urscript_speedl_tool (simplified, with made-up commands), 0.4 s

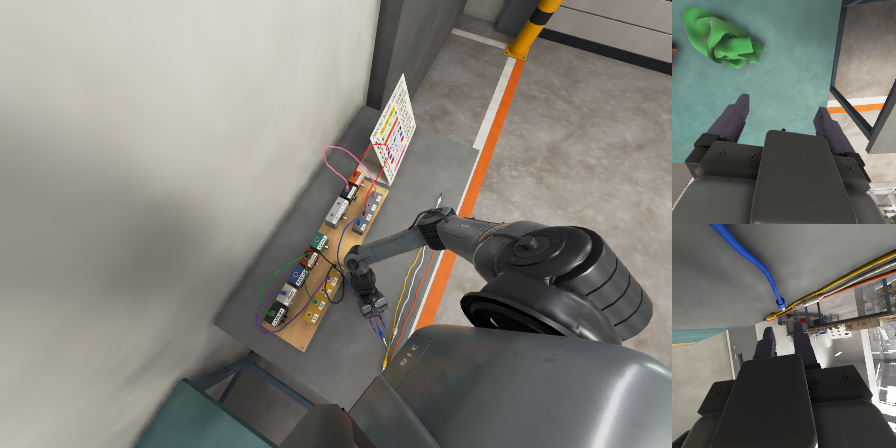R 163 911 -47, 33 57 -75, 92 0 40, 28. L -447 753 -495, 0 100 0, 71 0 71, 94. Base. Head -45 68. Camera 976, 0 93 37, 100 0 0

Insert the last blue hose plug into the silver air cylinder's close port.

right: speedl(in_tool([0.016, 0.002, 0.094, 0.07, 0.00, 0.05]), a=5)
right: rq_move(180)
left: speedl(in_tool([0.000, 0.000, 0.000, 0.00, 0.00, 0.00]), a=5)
left: rq_move(0)
set_base([0.000, 0.000, 0.000])
set_head([0.00, 0.00])
